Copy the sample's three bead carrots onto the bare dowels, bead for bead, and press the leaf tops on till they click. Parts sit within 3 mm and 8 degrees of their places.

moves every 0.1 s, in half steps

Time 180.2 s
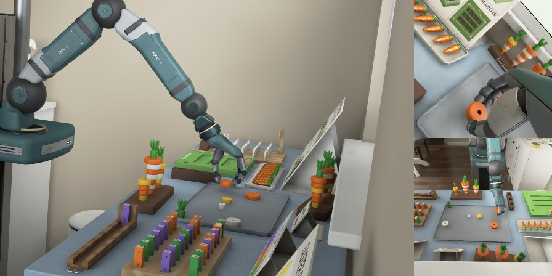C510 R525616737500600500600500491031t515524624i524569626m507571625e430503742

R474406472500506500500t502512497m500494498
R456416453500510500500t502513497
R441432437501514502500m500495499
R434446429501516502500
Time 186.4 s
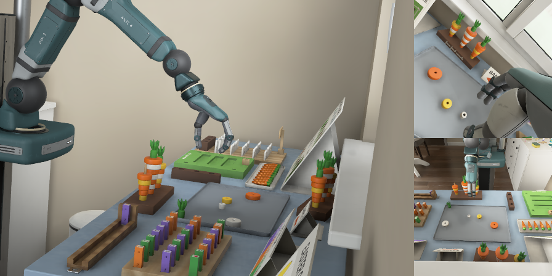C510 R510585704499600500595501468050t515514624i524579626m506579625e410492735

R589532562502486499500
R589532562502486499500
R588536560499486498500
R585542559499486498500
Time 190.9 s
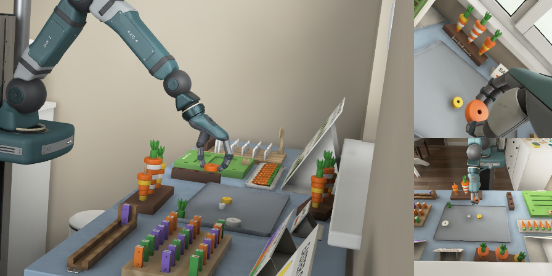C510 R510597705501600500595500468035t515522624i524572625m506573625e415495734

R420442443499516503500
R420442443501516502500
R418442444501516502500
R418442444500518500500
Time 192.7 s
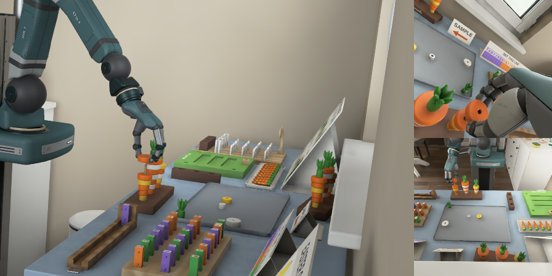C510 R469590679500600500579500439035t515522624i524572625m506573625e388485736

R501504497
R501506497
R502508499
R500508500
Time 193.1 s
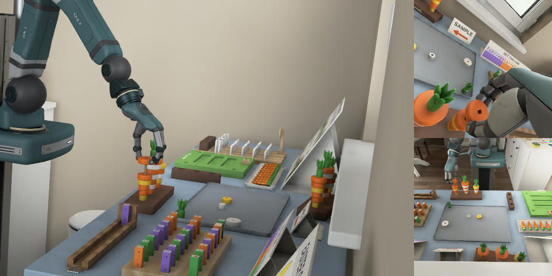C510 R470592678500600500579500439035t515522624i524572625m506573625e389485736

R500508500
R500508500
R500508500
hold
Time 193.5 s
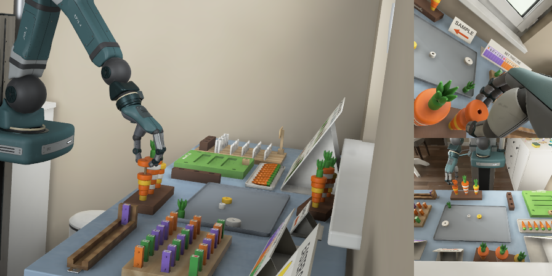C510 R470593678500600500579500439035t515522624i524572625m506573625e390485735

hold
R500500500500500500500
hold
R500502500
R500510500
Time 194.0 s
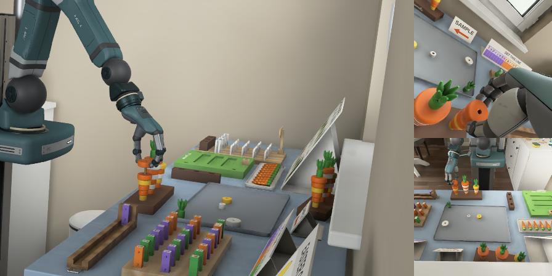C510 R470594678500600500579500439035t515522624i524572625m506573625e390485735

R500518500
R500522500
R500518500t502513497
R500510500
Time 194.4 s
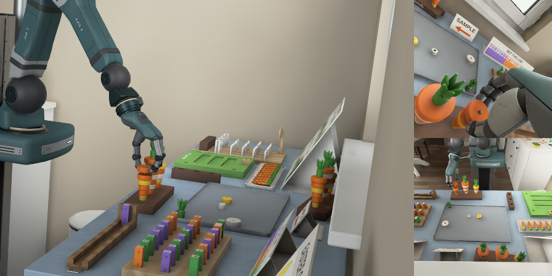C510 R470598678500600500579500439035t515522624i524572625m506573625e392486733

hold
hold
R500502500t501510498i500495499m500495498
R500504500t500503500i500498500m500498500
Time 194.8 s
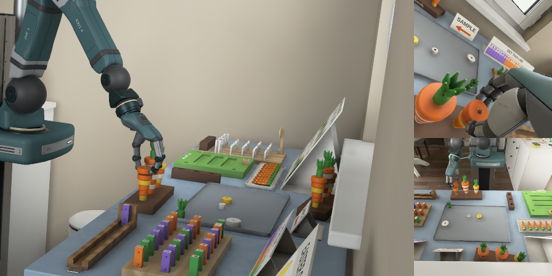C510 R470598678500600500579500439035t516522624i524572625m506573625e393486733

Rt500499500i500501500m500501500
Rt500497500i500503500m500503500
R500488500t500496500i500505500m500505500
R500476500
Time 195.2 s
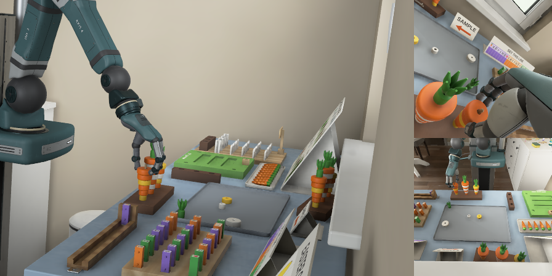C510 R470598678500600500579500439041t516519624i524575625m506575625e392486733

R500464500t500497500
R500462500
R500472500
hold
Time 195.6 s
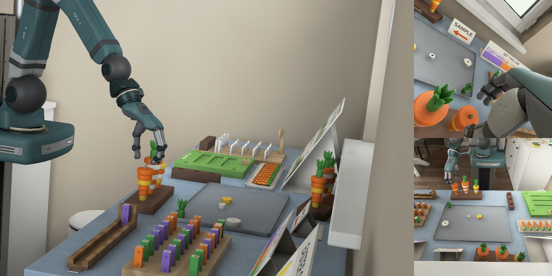C510 R470591679500600500579500439046t516516624i524577625m506578625e389485736

hold
Rt499500500
R502498499t499506500i500495500m501495500
R512486493
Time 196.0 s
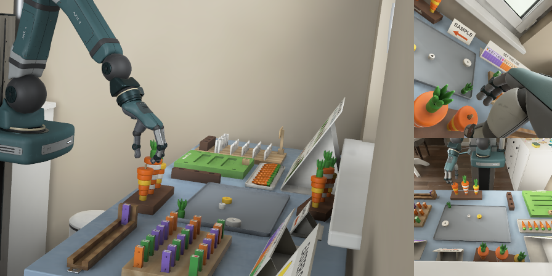C510 R470590678500600500579500439042t515518625i524575625m506576625e389485736

R528478485500498500500t500505500i500495500m500495500
R554502473t500505500i500495500m500495500
R577538461500496500500i500498500m500498500
R588562455i500498500m500497500
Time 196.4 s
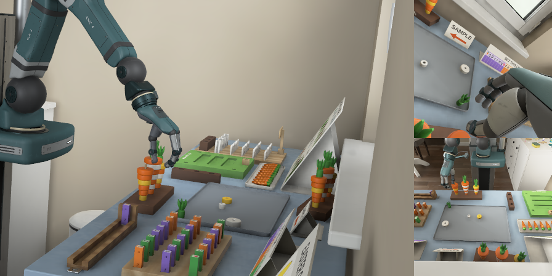C510 R482593672499600500580501441032t515524625i524570625m507571625e397488730

R582564457500496500500t500504499i499497499m500497499
R565556468t500501500i500499500m500499500
R545546478t500499500
R522526489
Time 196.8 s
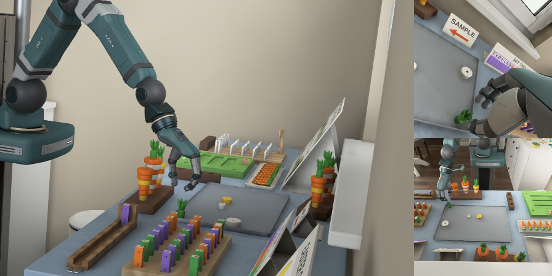C510 R494604666499600501581501442029t515525624i524569625m507569625e412496720

R507510497t500499500
hold
hold
R500516500
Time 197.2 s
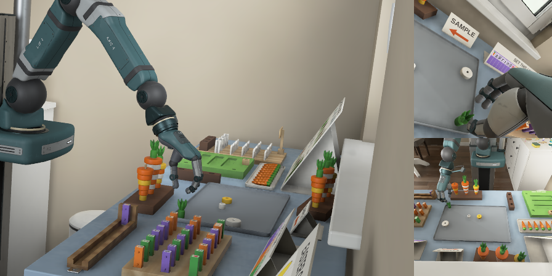C510 R495605666500600500581500442030t515524624i524569625m507569625e413497719

R500534500
R500548500
R498552501
R498542501
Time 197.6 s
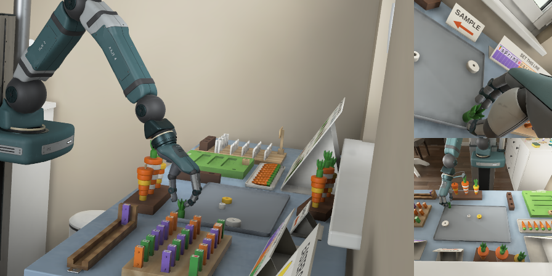C510 R495615666500600500581501442030t515524624i524569625m507569625e417500717

R500530500
R500514500
hold
hold
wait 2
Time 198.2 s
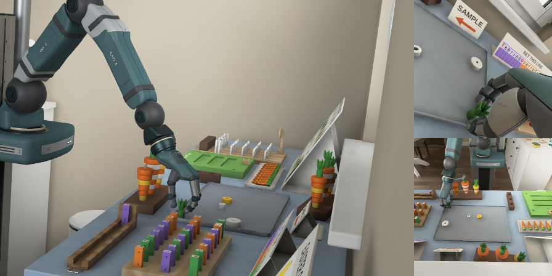C510 R495617666500600500581500442030t515524624i524569625m507569625e418502716

Rt500511500i500488500m500489500
Rt500504500i500498500m500498500
Rt500504500i500496500m500496500
Rt500504500i500495500m500494500
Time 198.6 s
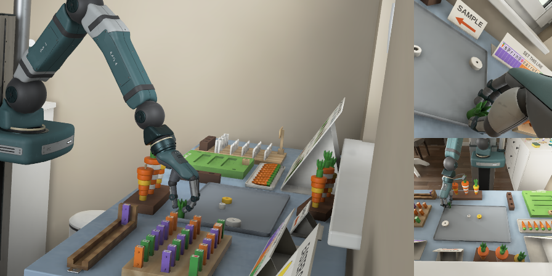C510 R495617666500600500581500442020t515530624i524564626m507565625e418502716

Rt500504500i500494500m500495500
Rt500505500i500495500m500495500
Rt500503499i499497499m500498499
Rt501509497i499495498m499495498
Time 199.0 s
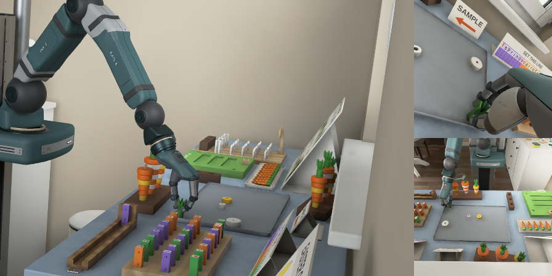C510 R495617666500600500581500442011t515533624i524558625m507560626e418502716

Rt501514495i498493497m499493496
Rt501513496
Rt501509497i499496499m500495498
hold
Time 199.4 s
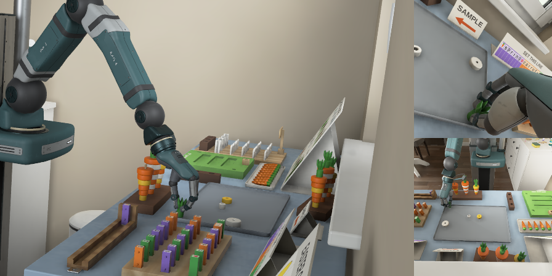C510 R495617666500600500581500442008t515535624i523557625m506559625e418502716

hold
R500474500t500509498
R496446501
R480420510499500498500
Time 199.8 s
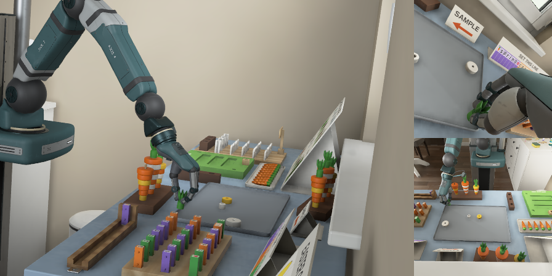C510 R494610666500600500581500442008t515535624i523557625m506559625e416500717

R460410520499502496500
R441410531497502497500
R429420538497502497500
R420434544497502497500
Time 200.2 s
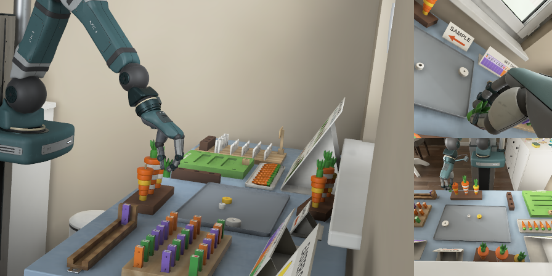C510 R482592673503600498580496441008t515535624i524557625m506559625e400489728

R419444545499502496500
R434468534499502498500
R455492522500502500500t500507498i500497499
R478504509
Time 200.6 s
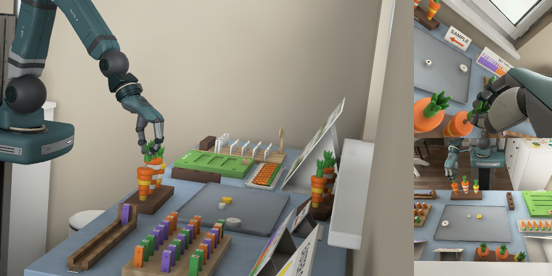C510 R470587679505600496579494440008t515535624i524557625m506559625e386484738

R491502504t499504499i500499500m500496499
hold
hold
R502500499
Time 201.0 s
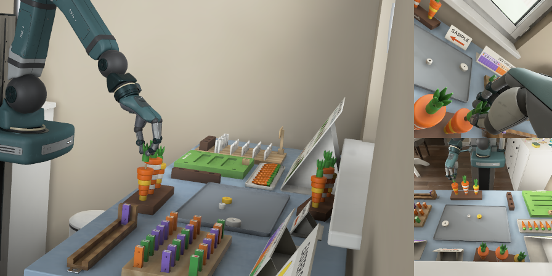C510 R469587679505600496579494439009t514534624i524557626m506559626e385484739

R504502499t500503499m500497499
R503504497
R501506497
R500506500
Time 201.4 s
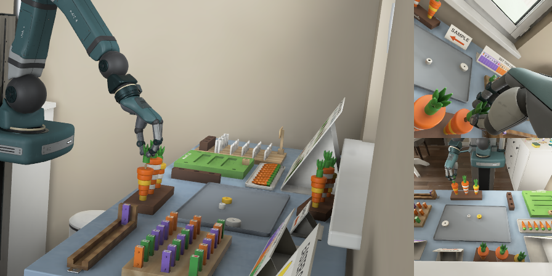C510 R470588679505600496579494439009t514534624i524557625m507559626e386484738

R500508500
R500508500t500504498m500497498
R500508500
R500508500t500505498
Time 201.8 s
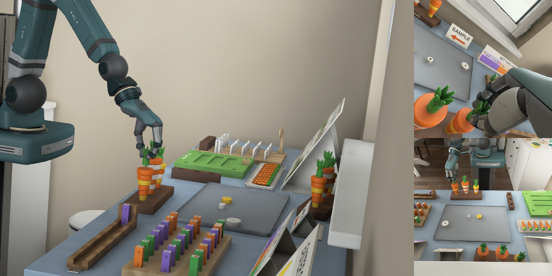C510 R470589679504600497579494439009t515534624i524557625m507559625e387485738

Rt501508498i499497499m499495498
Rt501513496i499495498m499493497
Rt501513496
Ri499495498m500493497
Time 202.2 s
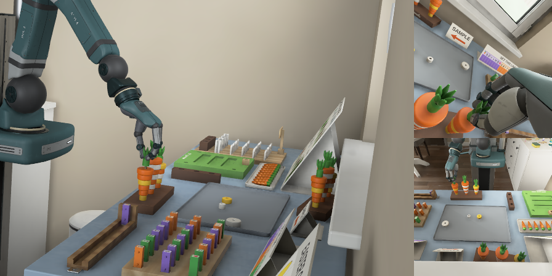C510 R470590679505600496579494439008t515535623i524557625m506559625e387485737

Rt501513496
R500504500i499495498m500492497
R500508500
R500514500
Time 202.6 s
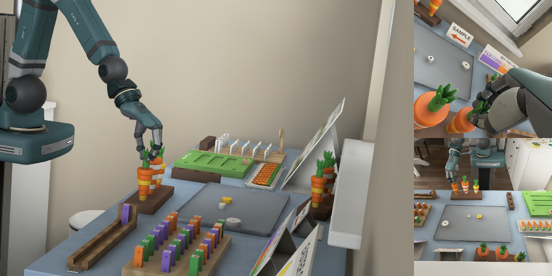C510 R470591679505600496579494439007t515535624i524556625m506559625e387485737

R500514500
R500516500
R500518500500500500500
R500518500
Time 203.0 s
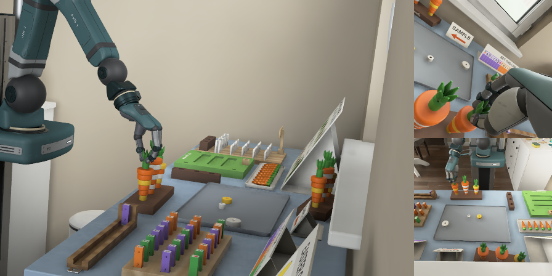C510 R470592679505600496579493439007t515535624i524556625m506559625e388485736

hold
R500510500
R500504500
R500502500
hold
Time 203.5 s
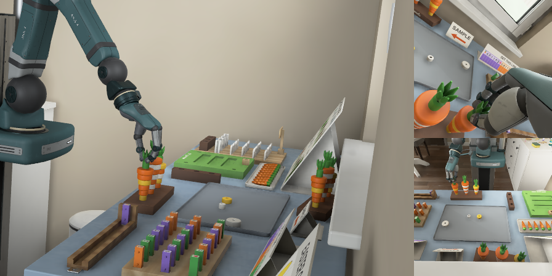C510 R470592679505600496579494439007t515535624i524556625m506559625e388485737

hold
R501502502t501506498i499498499m500497498
R501500502t499500500i500499500m500499500
Rt500498500i500502500m500502500
R500500500t500496500i500504500m500504500
Rt500489500i501511500m500511500
Rt501481500i500519500m500519499
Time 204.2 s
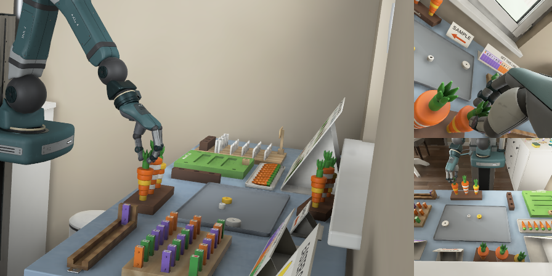C510 R470592679505600496579494439022t514528624i524563625m506567625e388485737

Rt501486501m500514500
R500496500i499510500m500507500
R500478500
R500456500
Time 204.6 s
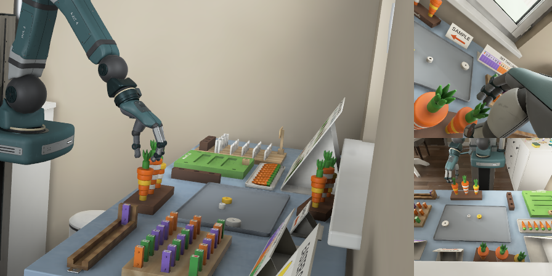C510 R470589679505600496579494439045t515516625i524577625m506577625e387485738

R500430500
R502414499
R504406499503500503500
R505408496505500507500
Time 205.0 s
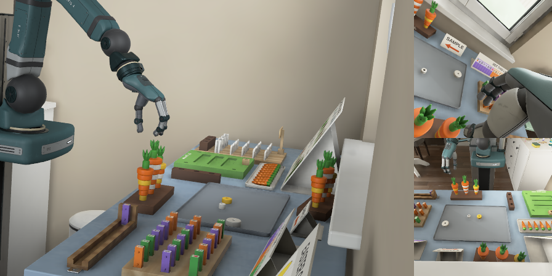C510 R470571679504600497579495439045t515516625i524577625m506577625e380484743

R507426495505500509500
R505452496505500507500
R504476499
hold
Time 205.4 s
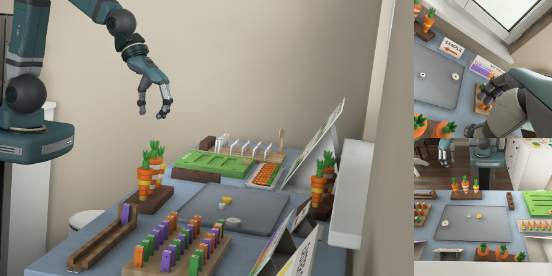C510 R471562678500600500580500439045t515516625i524577625m506577625e378483744

hold
hold
hold
hold
